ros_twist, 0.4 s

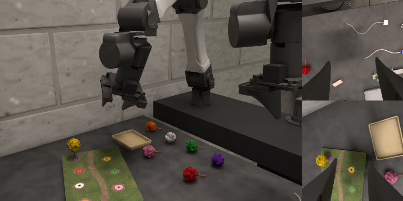R 418 -289 141, 17 -34 -93, -88 37 -29, 52. L 273 120 188, -3 7 -100, 6 100 7, 75. Camera 802 340 390, -60 -74 -31, -77 63 -1

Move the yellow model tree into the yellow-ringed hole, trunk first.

right_twist: {linear: {x: 0.134, y: 0.074, z: -0.075}, angular: {x: -0.51, y: 0.24, z: 0.94}}
right_gripper: {position: 0.047}
left_twist: {linear: {x: 0.002, y: 0.001, z: -0.002}, angular: {x: 0.00, y: 0.00, z: -0.02}}
left_gripper: {position: 0.075}
